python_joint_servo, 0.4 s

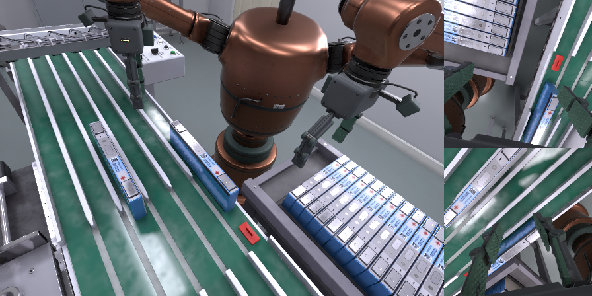R joints 119 89 -87 90 -67 105 -81, 535 -363 232, -1 0 -100, -95 -31 1, 57. L joints 122 52 -78 91 118 -98 112, 629 89 232, 1 -1 -100, 71 -71 1, 138. Torso joints 250. Camera 1017 -113 577, -70 -2 -71, -15 98 11
right.servo_j([2.084, 1.552, -1.515, 1.566, -1.171, 1.837, -1.406])
right.gripper.move(0.057)
left.servo_j([2.138, 0.913, -1.353, 1.584, 2.056, -1.716, 1.961])
left.gripper.move(0.138)
torso.move(0.250)

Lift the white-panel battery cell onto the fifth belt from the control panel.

right.servo_j([2.038, 1.494, -1.581, 1.429, -1.212, 1.764, -1.126])
right.gripper.move(0.058)
left.servo_j([2.139, 0.927, -1.352, 1.597, 2.069, -1.725, 1.963])
